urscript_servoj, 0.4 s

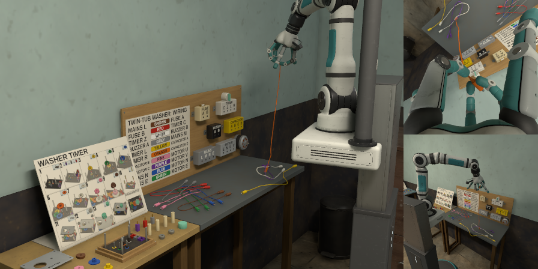R joints 56 -4 104 20 66 -56, 398 -359 533, 40 -4 -92, 91 -9 40, 19, tips 0 -17 133, 109 -35 132, 11 14 133, -11 14 133, -112 -36 130. Torso joints 794. Base. Camera -268 1811 721, 42 -88 -22, -90 -43 0
servoj([0.9732, -0.0615, 1.8085, 0.3443, 1.1454, -0.9823])
rq_move(224)
set_thumb([0.000, -0.017, 0.133])
set_index([0.109, -0.035, 0.132])
set_middle([0.011, 0.014, 0.133])
set_ring([-0.011, 0.014, 0.133])
set_little([-0.112, -0.036, 0.130])
set_torso([0.794])
set_base([0.000, 0.000, 0.0000])

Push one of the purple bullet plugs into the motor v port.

servoj([0.9754, -0.0930, 1.8031, 0.3774, 1.1412, -0.9599])
rq_move(230)
set_thumb([0.000, -0.018, 0.132])
set_index([0.113, -0.036, 0.129])
set_middle([-0.009, 0.011, 0.122])
set_ring([0.010, 0.012, 0.121])
set_little([-0.113, -0.036, 0.129])
set_base([0.000, 0.000, 0.0001])
